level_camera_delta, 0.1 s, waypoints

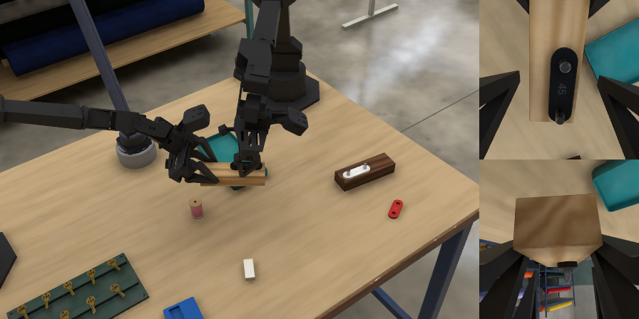R -106 728 767, 70 71 0, 0 -1 100, 45. L -42 709 770, -17 98 1, -1 -1 100, 66. Camera 1643, -5 67 74, 100 7 0

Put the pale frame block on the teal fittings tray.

R500500500501499500490 L495515500499501499500
